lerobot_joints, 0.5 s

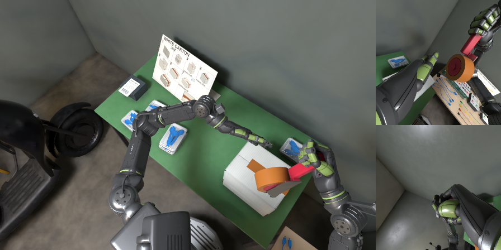R joints 73 43 -27 101 119 -39 81, 457 -106 687, -30 88 36, 95 32 0, 0, tips 36 65 102, 21 42 64, 5 40 64, -10 36 61, -22 35 59. L joints 81 38 -50 99 116 -65 58, 422 3 483, -56 -73 -39, -83 54 18, 31, tips 56 -104 74, 27 -144 97, 4 -155 100, -18 -145 97, -40 -123 85. Torso joints 450. Base. Camera 110 -99 1311, 29 36 -89, 68 -73 -7
{"right_j1.pos": 73.0, "right_j2.pos": 42.9, "right_j3.pos": -27.4, "right_j4.pos": 100.7, "right_j5.pos": 119.2, "right_j6.pos": -38.9, "right_j7.pos": 80.8, "right_grip.pos": 0, "right_thumb_x.pos": 36.0, "right_thumb_y.pos": 65.2, "right_thumb_z.pos": 101.9, "right_index_x.pos": 20.7, "right_index_y.pos": 42.3, "right_index_z.pos": 64.3, "right_middle_x.pos": 5.3, "right_middle_y.pos": 40.4, "right_middle_z.pos": 64.2, "right_ring_x.pos": -9.7, "right_ring_y.pos": 36.5, "right_ring_z.pos": 61.2, "right_little_x.pos": -22.4, "right_little_y.pos": 34.6, "right_little_z.pos": 59.2, "left_j1.pos": 81.1, "left_j2.pos": 37.9, "left_j3.pos": -50.3, "left_j4.pos": 99.3, "left_j5.pos": 116.2, "left_j6.pos": -65.5, "left_j7.pos": 58.5, "left_grip.pos": 32, "left_thumb_x.pos": 55.9, "left_thumb_y.pos": -103.9, "left_thumb_z.pos": 74.4, "left_index_x.pos": 26.6, "left_index_y.pos": -143.6, "left_index_z.pos": 97.0, "left_middle_x.pos": 4.4, "left_middle_y.pos": -155.3, "left_middle_z.pos": 100.0, "left_ring_x.pos": -17.9, "left_ring_y.pos": -145.1, "left_ring_z.pos": 97.1, "left_little_x.pos": -40.2, "left_little_y.pos": -123.0, "left_little_z.pos": 85.3, "t1.pos": 449.5, "forward.pos": 0.0, "left.pos": 0.0, "turn_left.pos": 0.0}

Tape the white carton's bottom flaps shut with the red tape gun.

{"right_j1.pos": 85.1, "right_j2.pos": 50.7, "right_j3.pos": -42.3, "right_j4.pos": 103.6, "right_j5.pos": 96.9, "right_j6.pos": -27.1, "right_j7.pos": 103.5, "right_grip.pos": 0, "right_thumb_x.pos": 34.2, "right_thumb_y.pos": 68.9, "right_thumb_z.pos": 99.5, "right_index_x.pos": 21.6, "right_index_y.pos": 47.1, "right_index_z.pos": 56.6, "right_middle_x.pos": 5.9, "right_middle_y.pos": 41.6, "right_middle_z.pos": 59.4, "right_ring_x.pos": -10.0, "right_ring_y.pos": 41.5, "right_ring_z.pos": 49.2, "right_little_x.pos": -23.3, "right_little_y.pos": 39.9, "right_little_z.pos": 44.6, "left_j1.pos": 79.9, "left_j2.pos": 42.1, "left_j3.pos": -60.4, "left_j4.pos": 121.2, "left_j5.pos": 84.0, "left_j6.pos": -59.7, "left_j7.pos": 58.3, "left_grip.pos": 30, "left_thumb_x.pos": 53.7, "left_thumb_y.pos": -104.5, "left_thumb_z.pos": 74.2, "left_index_x.pos": 26.7, "left_index_y.pos": -143.6, "left_index_z.pos": 97.1, "left_middle_x.pos": 4.4, "left_middle_y.pos": -154.1, "left_middle_z.pos": 101.3, "left_ring_x.pos": -17.9, "left_ring_y.pos": -144.7, "left_ring_z.pos": 97.4, "left_little_x.pos": -40.2, "left_little_y.pos": -122.3, "left_little_z.pos": 84.8, "t1.pos": 447.4, "forward.pos": 0.0, "left.pos": 0.0, "turn_left.pos": 0.0}
